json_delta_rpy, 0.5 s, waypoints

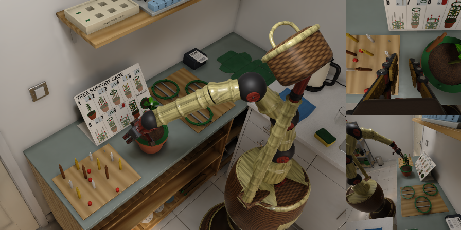R 474 531 209, 49 12 -87, 24 -97 0, 25. Camera -411 935 1463, 54 -39 -75, -53 -85 6

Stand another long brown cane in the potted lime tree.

{"arm": {"position": {"x": -40.2, "y": 79.9, "z": -23.0}, "rotation": {"roll": 0.6, "pitch": -0.3, "yaw": 33.8}}}
